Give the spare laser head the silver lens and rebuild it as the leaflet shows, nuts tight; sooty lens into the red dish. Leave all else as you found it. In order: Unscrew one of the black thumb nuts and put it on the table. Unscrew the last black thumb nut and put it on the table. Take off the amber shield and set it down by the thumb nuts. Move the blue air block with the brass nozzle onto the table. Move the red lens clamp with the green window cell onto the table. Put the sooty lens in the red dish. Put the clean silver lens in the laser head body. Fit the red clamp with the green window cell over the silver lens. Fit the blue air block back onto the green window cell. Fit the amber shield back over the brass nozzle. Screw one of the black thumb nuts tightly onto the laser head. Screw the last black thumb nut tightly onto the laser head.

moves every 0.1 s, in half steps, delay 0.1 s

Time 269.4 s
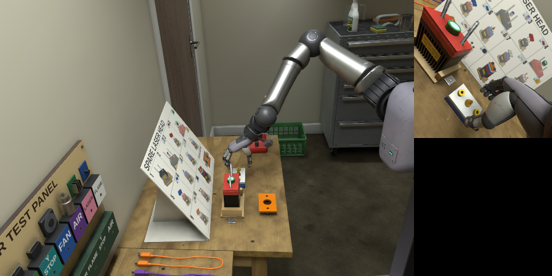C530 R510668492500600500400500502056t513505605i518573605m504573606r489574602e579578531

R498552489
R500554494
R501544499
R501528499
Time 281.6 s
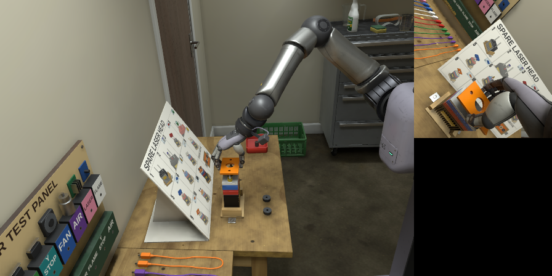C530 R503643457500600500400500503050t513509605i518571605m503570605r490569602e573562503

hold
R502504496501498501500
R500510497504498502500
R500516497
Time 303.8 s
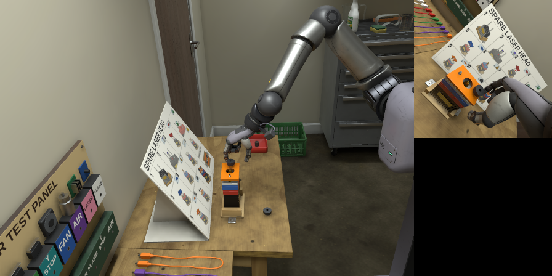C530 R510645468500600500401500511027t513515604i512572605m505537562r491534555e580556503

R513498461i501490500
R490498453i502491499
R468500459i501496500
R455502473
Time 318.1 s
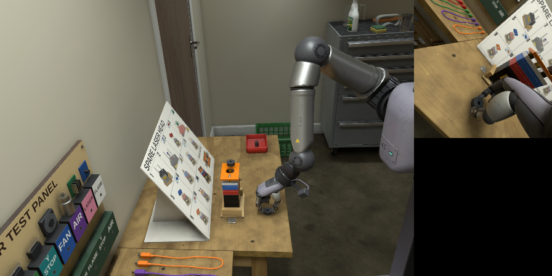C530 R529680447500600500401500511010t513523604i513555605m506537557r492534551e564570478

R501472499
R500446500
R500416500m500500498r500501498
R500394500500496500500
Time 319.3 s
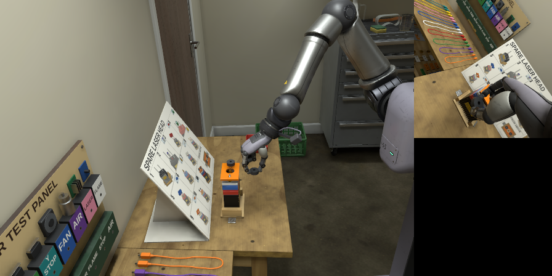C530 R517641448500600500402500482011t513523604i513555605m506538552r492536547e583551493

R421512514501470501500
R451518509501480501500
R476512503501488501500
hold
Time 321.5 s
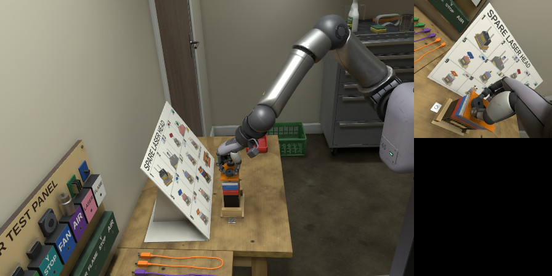C530 R502644451500600500407500537011t512522604i513554605m506538552r492536547e575557477

hold
R501498499
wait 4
R501498499
hold
hold
hold
Rt502507499i500494499
Rt500501500i500499500
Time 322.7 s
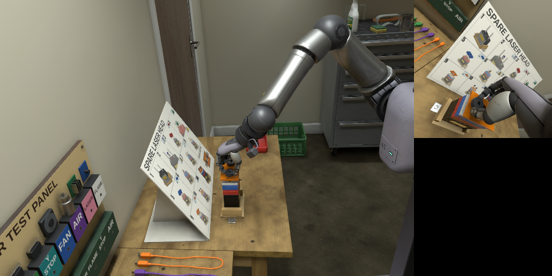C530 R502644451500600500408500538011t512523604i513555605m506538552r492536546e575557477

Rt500499500i500501500
Rt500498500i500502500
Rt500497500i500503500
Rt500494500i500506500m500499502r500499501
Rt501495500m500499505r500499504
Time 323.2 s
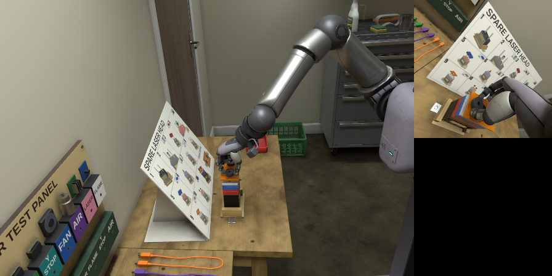C530 R502644451500600500408500538015t512520605i513557605m506538552r492536546e575557477

Ri500504500m500498506r500499504
Ri500502500m499499506r500499504
Rm499500505r500499505
R504500499500494500500
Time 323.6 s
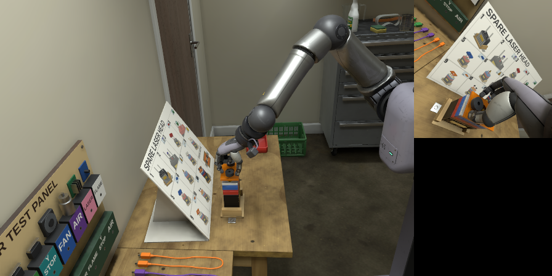C530 R502644451500600500408500538021t513515605i513563605m506536558r492535551e575557477

R509502498500480500500r500499503
R517504501500466500500m500500501
R526502511500458500500r500500501
R536500516500460500500
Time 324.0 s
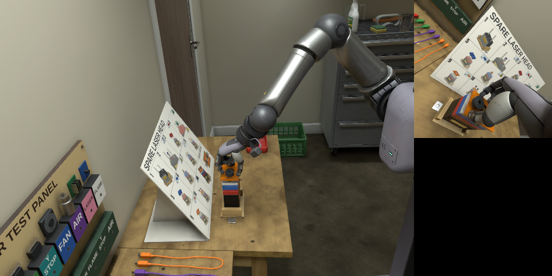C530 R503644450500600500404500529022t513515605i513563605m505537562r492534555e576557479

R544500517500472500500
R549500507e528478513
R544500490i500494500
R528498472i501492500
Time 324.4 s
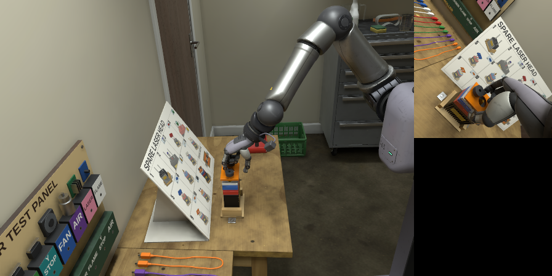C530 R508644453500600501401500512025t513515605i512569605m505536562r492534555e580553483

R505498458i501492500
R484500452
R464502463i501499500
R456502481i501503500
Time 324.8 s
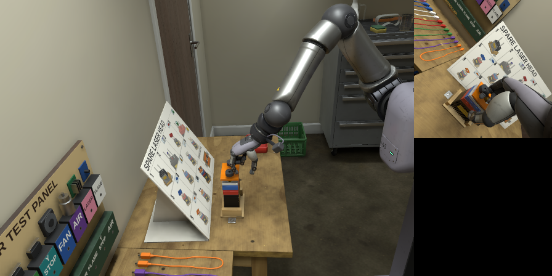C530 R511644449500600501401500511020t513515605i512558605m505536562r492534555e581552481

R459502505i501506500
R473502524i500508501
R494500538i499509501
R516500542i498508501
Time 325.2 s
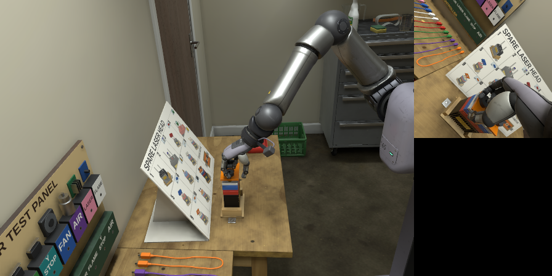C530 R505644447500600500401500510020t513515605i515558605m505536562r492534555e577555481

R536500537500502500500i498504500e525480516
R547500520i498497500
R544498495i499493500
R530498473i500490500
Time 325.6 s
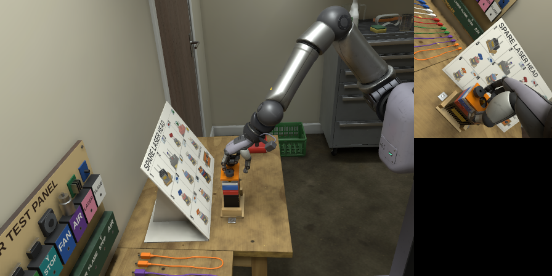C530 R508645453500600500401500511027t513515605i512573605m505536562r492534555e580553484

R505498458i501489500
R484500452i502491499
R464502460
R454504479i501502500
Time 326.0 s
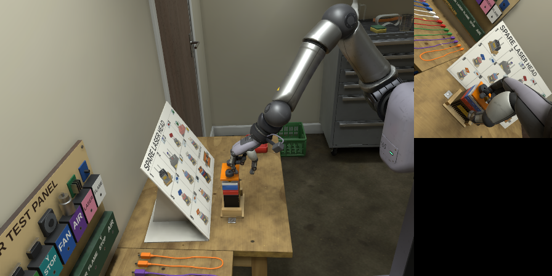C530 R511644449500600500401500511020t513515605i512558605m505536562r492534555e581552481

R459502505i500505501
R472502525i500507502
R495500539i499508501
R517500543i499508501e513488523
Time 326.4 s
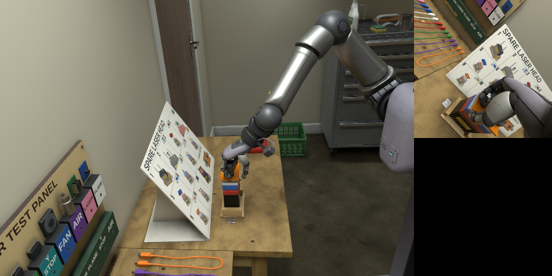C530 R505645447500600500401500510019t513515605i514558605m505536562r492534555e577555481

R538500536i498503500
R547500520i498497500
R544498495i499493500
R530498473i500490500
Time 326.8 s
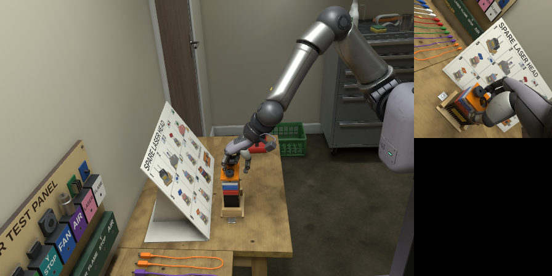C530 R508645453500600500401500511027t513515605i512572605m505536562r492534555e580553484

R505498458i501490500
R483500454i502491499
R462502461
R454504482i501502500
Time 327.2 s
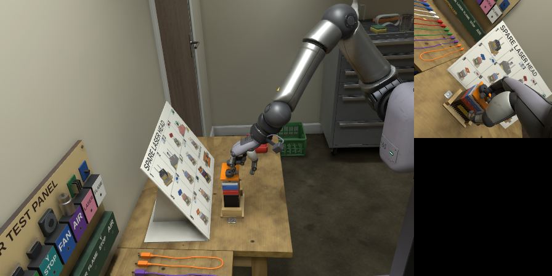C530 R511644449500600500401500511020t513515605i512558605m505536562r492534555e581552480

R454502512i500506501
R462502529i500508502
R476500530i499509502
Ri498509501
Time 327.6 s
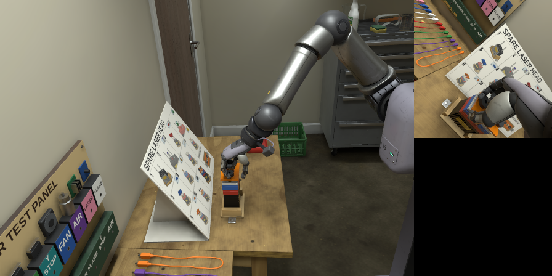C530 R504645447500600500401500510019t513515605i515558605m505536562r492534555e577556481

Ri498504500
Ri499500500
hold
Ri500498500
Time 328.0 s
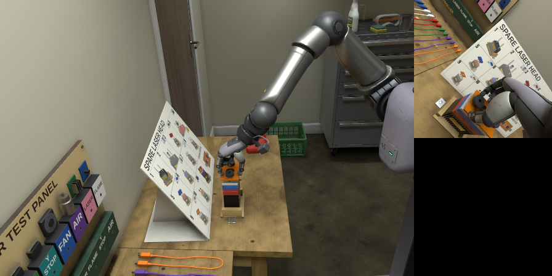C530 R503645451500600500401500511023t513515605i512566606m505536562r492534555e576556483

hold
R507500502
R519500510e511490509
R533498516
R544498517
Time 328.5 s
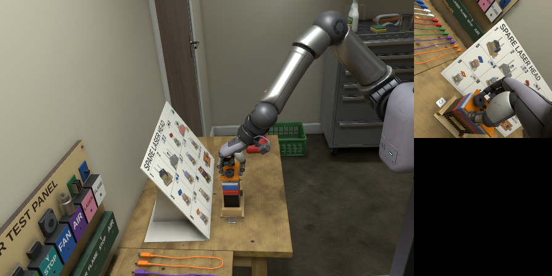C530 R504645451500600500401500511023t513515605i512565606m505536562r492534555e577556483

R548498508i501496499
R543498488
R528498472i502492499
R507498456i502493500
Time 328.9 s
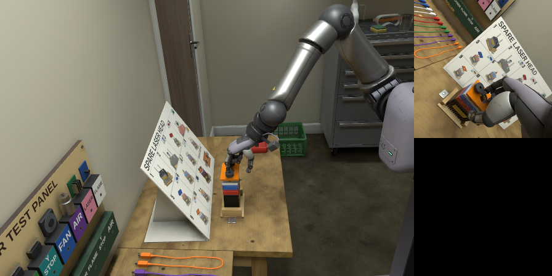C530 R510645453500600500401500512025t513515605i512568605m505536562r492534555e581552483

R483500454i502495500
R464502463
R454502482i500502501
R459502505i500505501
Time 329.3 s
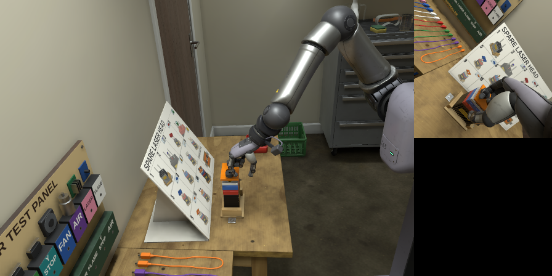C530 R510645447500600501401500511019t513515605i514556604m505536562r492534555e580553479

R473502524i499508501
R496500538i499508501e500498527
R519500542i498508501
R536500537i498503500
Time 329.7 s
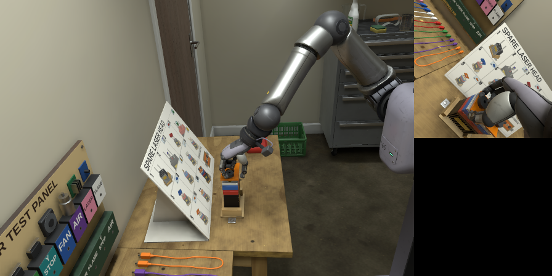C530 R505645448500600500401500511022t513515605i514563606m505536562r492534555e577555482

R547500525
R545498511i499493499
R527498506i500491500
R485498511i500494500
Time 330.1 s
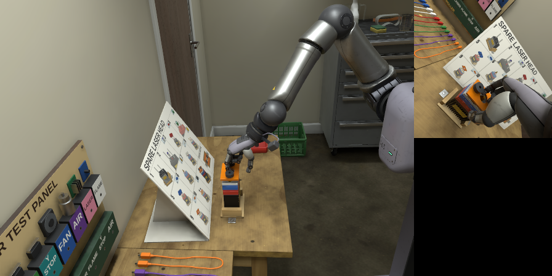C530 R511645454500600500401500511025t513515605i512568605m505536562r492534555e581552483

R451500509i501498500
R438500485
R447500464500484500500t500501500i501498500
R471498464500446500500t500506499i500493499m500500499r500500499e466532555
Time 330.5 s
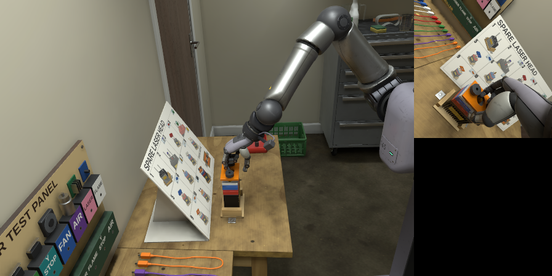C530 R506645455500600500401500511022t513515605i513564605m505536562r492534555e578554484

R488498478499410499500t500502500i500499500m500500501r500499500e467546616
R497498494497394500500m500500501e464574658
R500498503497394503500t500498500r500500501
R498496504498424504500
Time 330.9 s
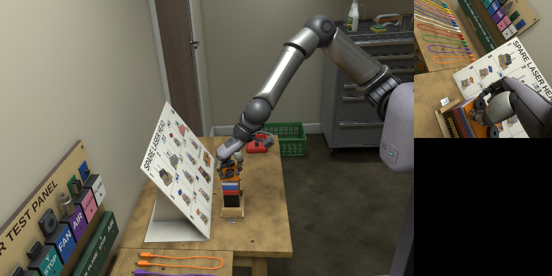C530 R502645450502600500404502471019t513518604i513561605m505536562r492533555e572562499

R500496503500456503500
hold
hold
hold
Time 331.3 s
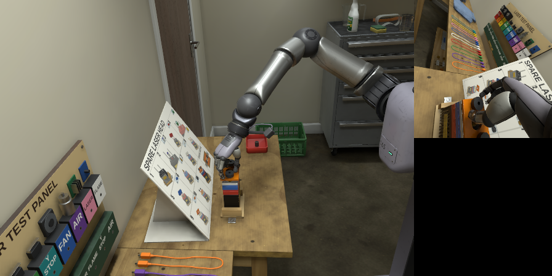C530 R502645450500600500420500441020t513516604i513562605m505536563r492534556e569572513

hold
Rt500505500i500496500
hold
Rt500505500i500495500
